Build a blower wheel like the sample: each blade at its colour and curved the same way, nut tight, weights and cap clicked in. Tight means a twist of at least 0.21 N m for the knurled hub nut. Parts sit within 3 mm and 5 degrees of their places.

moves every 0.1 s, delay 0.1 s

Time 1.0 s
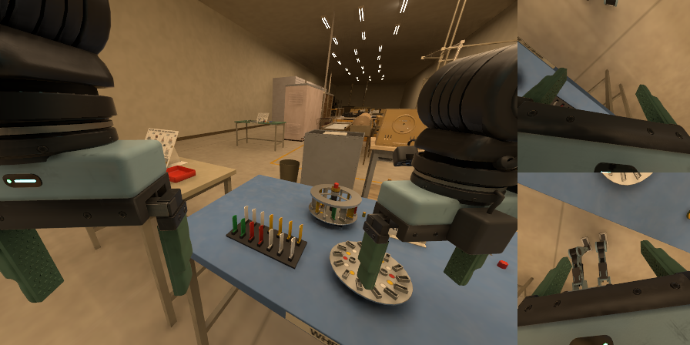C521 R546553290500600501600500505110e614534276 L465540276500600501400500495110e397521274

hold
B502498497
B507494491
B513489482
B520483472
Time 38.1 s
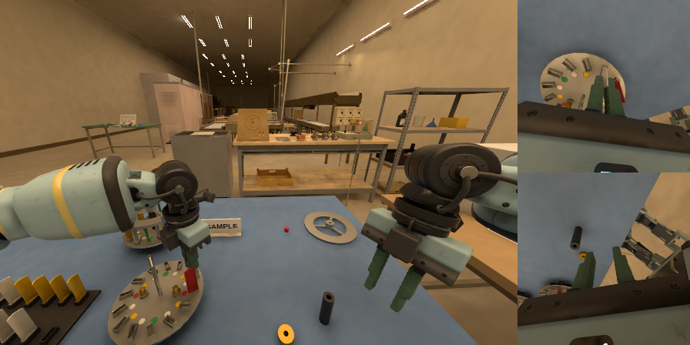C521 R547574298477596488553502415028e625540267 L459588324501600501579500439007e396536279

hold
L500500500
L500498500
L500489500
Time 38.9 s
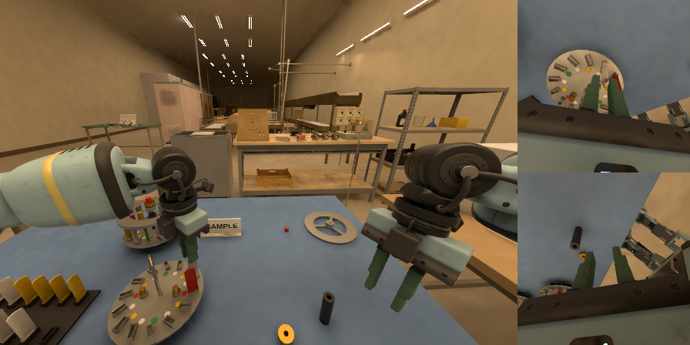C521 R547573298477596488553502415028e625540267 L459576324501600501579500439014e397529277

L471465497499491500508
L457484496500486500500
L449502494500484500500
L446511494500483500500e464508475
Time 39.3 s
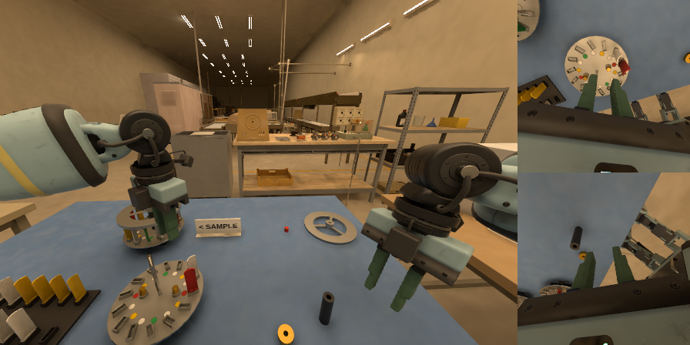C521 R547573298477596488553502415028e625540267 L445565322501600501588500452022e387527270

L446514494500483501500e467508474
L446513493499483501500e470510474
L446514493499483500500e472512474
L447514494500484500500e475513475
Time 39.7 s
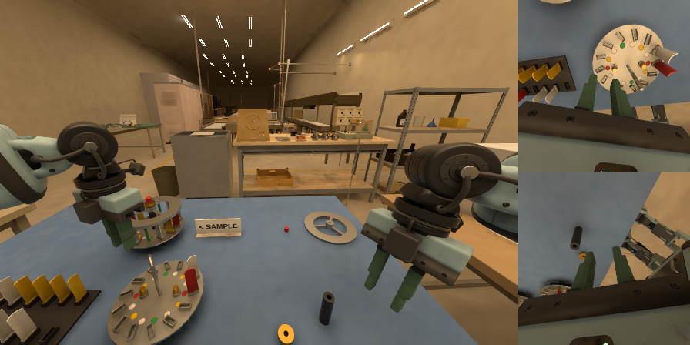C521 R547573298477596488553502415028e625540267 L421571319500600500597500476022e373531258

L447515494500484501500e478511475
L452520494499485501500
L460524495500487500500
L475525497500492500500
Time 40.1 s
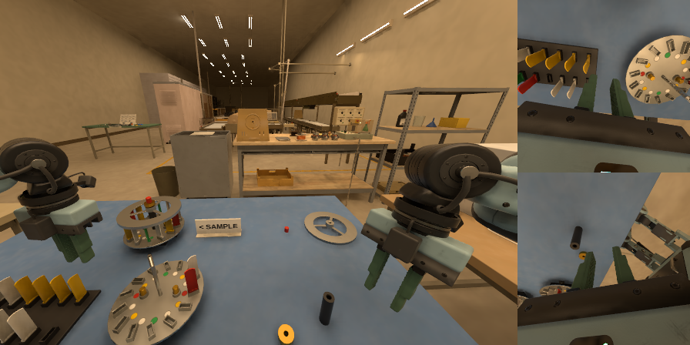C521 R547574298477596488553502415028e625540267 L400579317500600500600500500022e365537248

L489521499
L497512500500499501500
hold
hold
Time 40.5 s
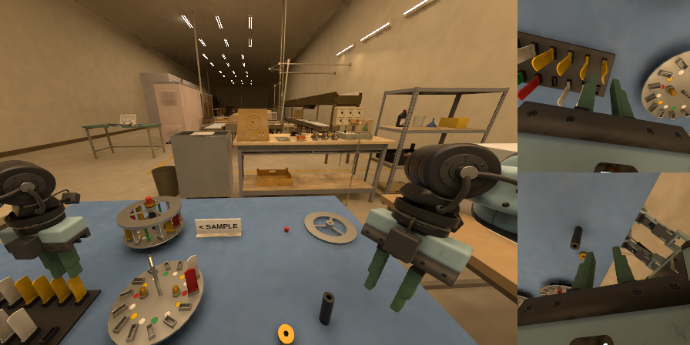C521 R547574298477596488553502415028e625540267 L395586317500600500600500505022e363540247

hold
L501508500
L501516500501500500500
L500520500
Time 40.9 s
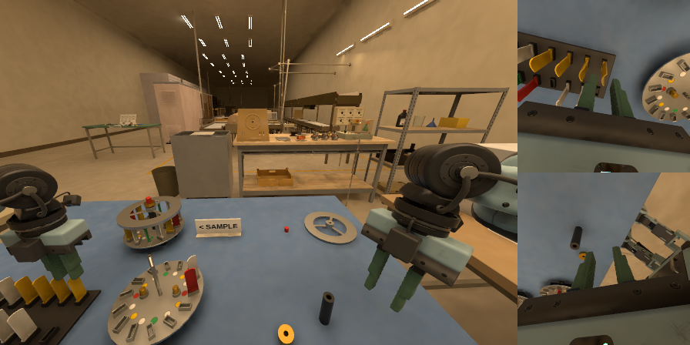C521 R547574298477596488553502415028e625540267 L395590317500600501600500505022e363541246

L499518500
L500513500
L500508500
hold
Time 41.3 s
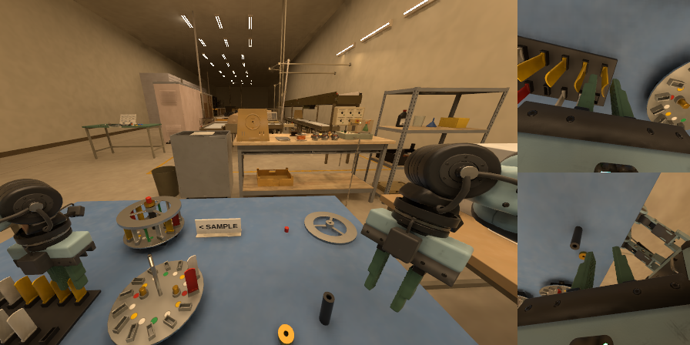C521 R547574298477596488553502415028e625540267 L395595317500600501600500505022e362543246

hold
L500499501500500500478
hold
L500500500
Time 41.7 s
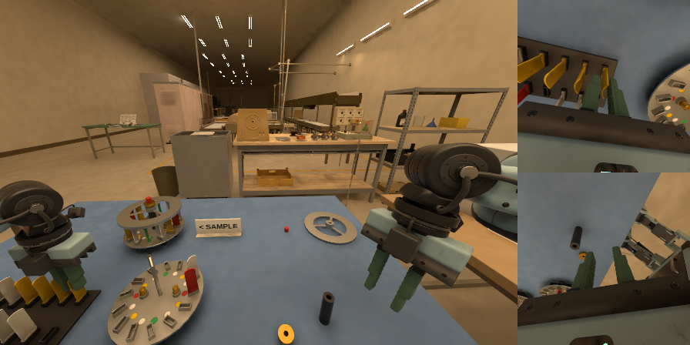C521 R547574298477596488553502415028e625540267 L395595317500600501600500505005e363543246

hold
L500499500
L500494500
L502488500
L506482501500501500500
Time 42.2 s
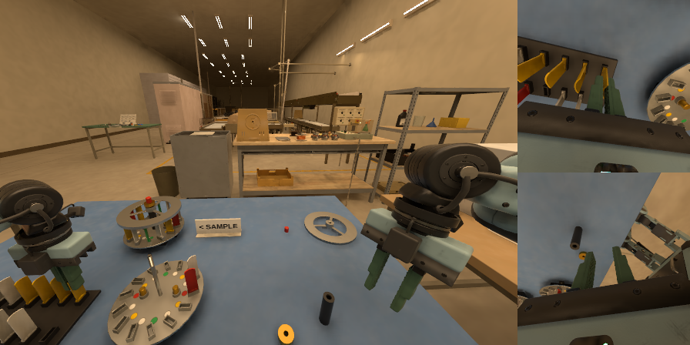C521 R547574298477596488553502415028e625540267 L395593317500600501600500505005e363542246

L514478503500502500500
L529479507500503500500e512486516
L542484510500505500500e518486524
L549489512499506500500e522489528
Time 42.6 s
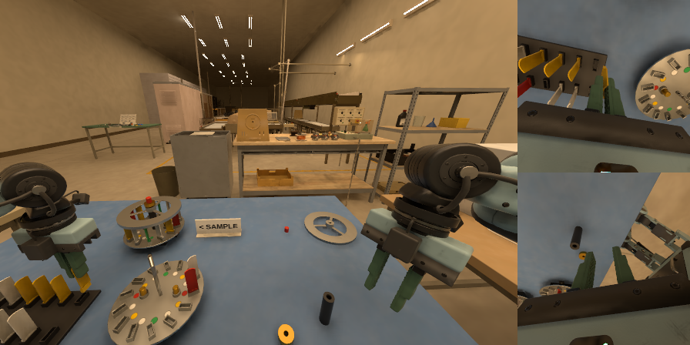C521 R547574299477596488553502415028e625540267 L404585319500600501600500501005e368537253

L550493512500506500500e524490528
L551494512500506500500
L550494511500505500500
L551495511500505499500
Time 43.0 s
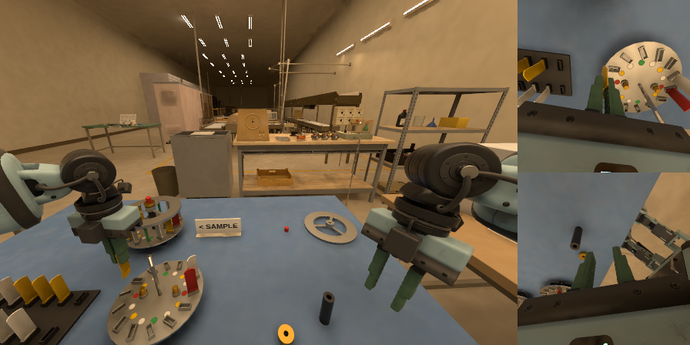C521 R547573298477596488553502415028e625540267 L428581324499600500600501491005e379533265

L550495512500506499500
L548498511500506500500
L545503510500505500500e533496521
L531509507500503500500
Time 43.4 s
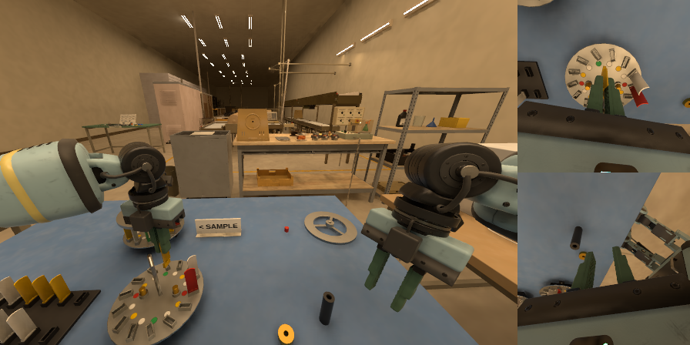C521 R547573298477596488553502415028e625540267 L447580328500600500599500484005e394532276

L516512504500502500500
L505509501
hold
hold
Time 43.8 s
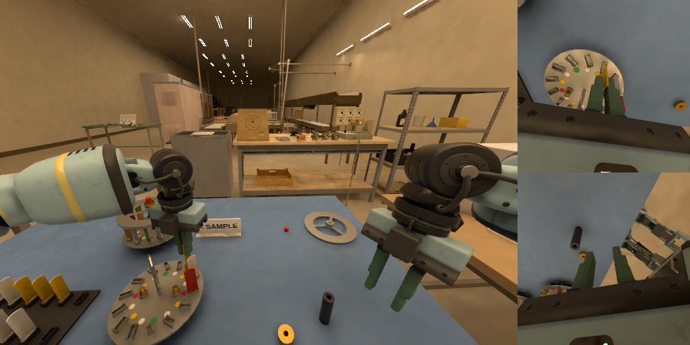C521 R547573298477596488553502415028e625540267 L454584330500600500598500482005e397533278

hold
L500503501501500499500
L500506501
L500507500
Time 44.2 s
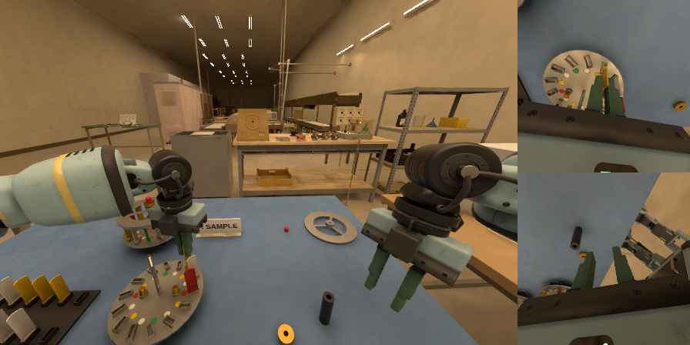C521 R547573298477596488553502415028e625540267 L454585330501600501598499482005e396533278

L500506500
L500507500
L500507500
L500504500
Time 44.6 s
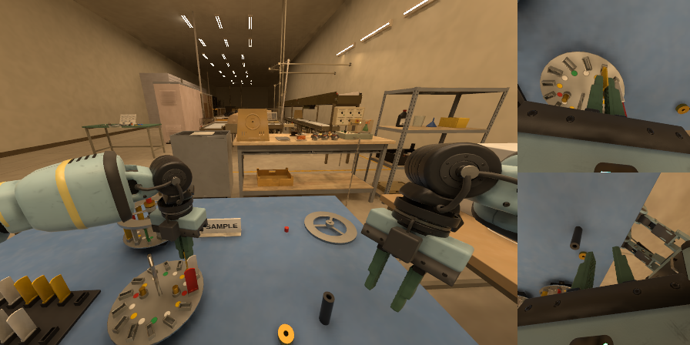C521 R547573298477596488553502415028e625540267 L454588330501600501598499482005e396535278

hold
hold
L500501500500500500514
L500501500500500500509
hold
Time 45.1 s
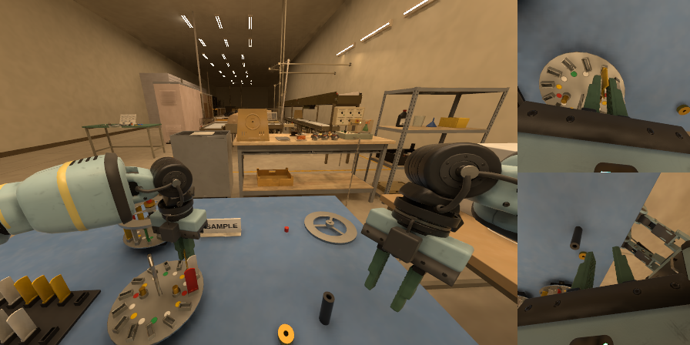C521 R547573298477596488553502415028e625540267 L454588330501600501598499482014e396535278

hold
L500494500
L500484500
L500472500
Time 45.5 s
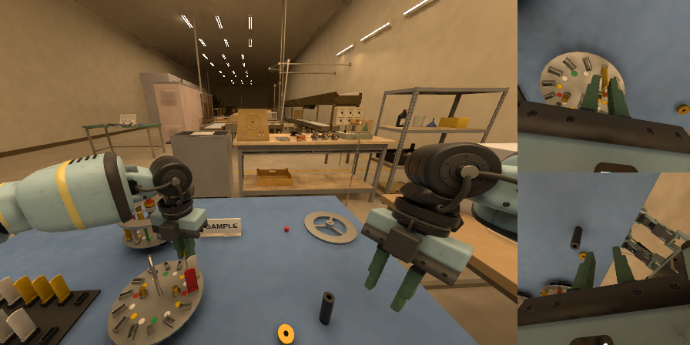C521 R547573298477596488553502415028e625540267 L454584330501600501598499482014e396534278

L500462500
L494458497500499500500
L483460491500498500500
L470472486500497500508e478486481
